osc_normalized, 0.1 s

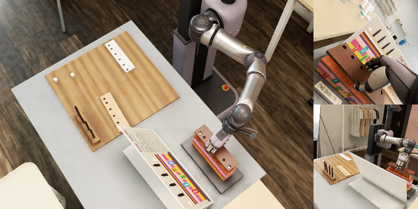R 519 -418 187, -1 -1 -100, 4 -100 1, 49, tips 13 9 105, 18 70 105, 3 71 105, -10 71 102. Base. Camera 801 -876 1576, -38 24 -90, 58 82 -2

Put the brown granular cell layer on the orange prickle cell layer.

[0.000, 0.000, 0.000, 0.000, 0.000, 0.000, 0.14, -0.004, -0.009, 0.008, 0.001, 0.007, 0.000, 0.000, 0.000, 0.000, 0.000, 0.000, 0.000, 0.000, 0.000, 0.000]
